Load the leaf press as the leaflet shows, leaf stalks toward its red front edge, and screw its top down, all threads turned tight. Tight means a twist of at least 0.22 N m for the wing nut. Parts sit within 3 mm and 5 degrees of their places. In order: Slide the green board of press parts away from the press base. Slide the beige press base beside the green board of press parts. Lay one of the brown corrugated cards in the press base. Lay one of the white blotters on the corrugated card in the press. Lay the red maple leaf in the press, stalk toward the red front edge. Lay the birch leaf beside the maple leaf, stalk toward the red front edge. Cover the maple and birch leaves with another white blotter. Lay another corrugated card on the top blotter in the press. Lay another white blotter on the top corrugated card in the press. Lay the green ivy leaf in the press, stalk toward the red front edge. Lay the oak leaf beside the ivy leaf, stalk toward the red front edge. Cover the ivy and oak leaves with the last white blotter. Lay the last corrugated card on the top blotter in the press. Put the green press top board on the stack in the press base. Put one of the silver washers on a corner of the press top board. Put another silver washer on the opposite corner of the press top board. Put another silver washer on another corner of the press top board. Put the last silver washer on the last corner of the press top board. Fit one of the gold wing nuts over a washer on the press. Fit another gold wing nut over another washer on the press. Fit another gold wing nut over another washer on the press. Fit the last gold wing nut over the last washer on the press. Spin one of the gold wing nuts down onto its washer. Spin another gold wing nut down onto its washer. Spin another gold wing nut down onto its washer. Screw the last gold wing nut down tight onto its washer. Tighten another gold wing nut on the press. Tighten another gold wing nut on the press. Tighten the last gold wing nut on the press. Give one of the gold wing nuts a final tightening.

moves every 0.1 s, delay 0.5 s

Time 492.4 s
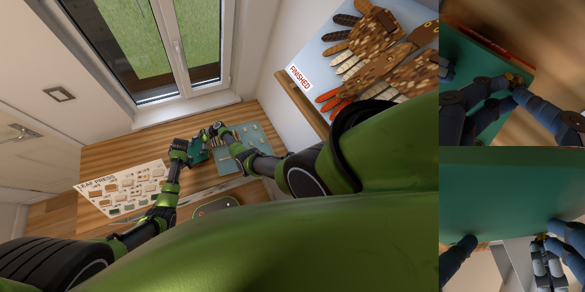C564 R457724355445562444565491425074t500454645i512545647m488545647e529644305 L448722332518596520436527428000t500510644i512489646m488500644e442652249 E480564

L500500500500493499500t500504500i500497499m500497499
L500498500500493499500t500506500i500496499m500493500
L499493500500494499500t500514501i500489499m500480501
L499482501t500512501i500492500m500481502
L499472502503496498500t500507501m500486501
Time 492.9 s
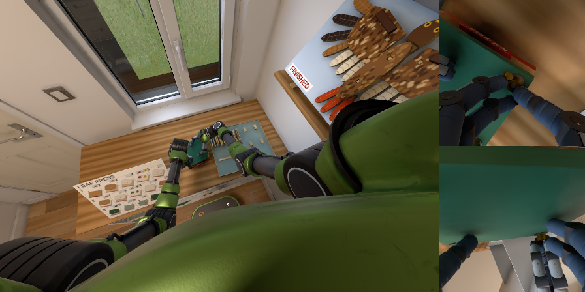C564 R457724355445563445565491425074t500454645i512545647m488545647e529644305 L448722332517596522440527425003t500512644i512486647m488497645e442652248 E480564

L498468504511489497500m500494501
Rt500496500 L496471507517480496500
L493477511518471496500
L491483516514465495500
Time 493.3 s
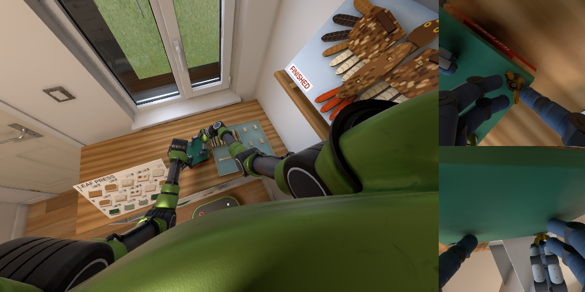C564 R457724355445562444565491425074t500454645i512545647m488545647e529644305 L448720331516596523445528421025t500523645i512478646m488483646e442652248 E480564

L489490520508461494500
L489495523503460494500
L490498524499460494500
L490499525497460494500
